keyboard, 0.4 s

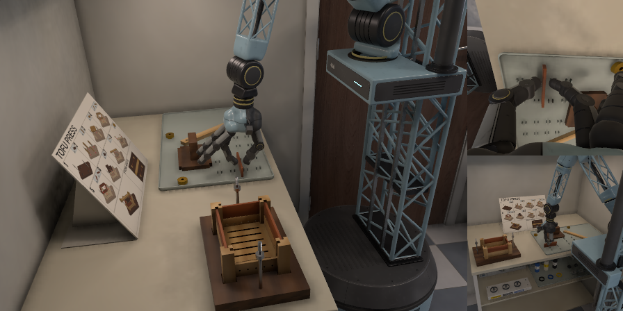R -6 625 1132, -8 100 -1, -99 -8 -13, 15, tips 0 -20 176, 30 125 157, 0 18 178, -30 124 157. Camera 687, -2 48 88, 100 4 0

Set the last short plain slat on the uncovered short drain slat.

> f11 s1 x1
